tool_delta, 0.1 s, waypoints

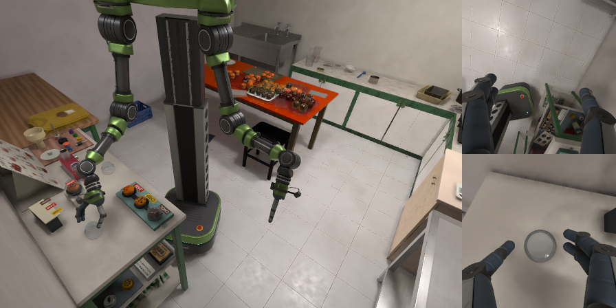R -580 943 639, -18 82 -55, -95 0 32, 77, tips 0 -48 145, 12 46 146, -12 47 146. L 248 854 685, 1 100 -3, -45 -2 -89, 126, tips 0 75 145, 12 -74 147, -12 -74 147. Base. Camera 1022, 3 63 78, 100 -5 0

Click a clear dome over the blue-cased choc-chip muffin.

R483500523500500499501t500499500i500500500m500501500 L500500500500500500500 B500500500
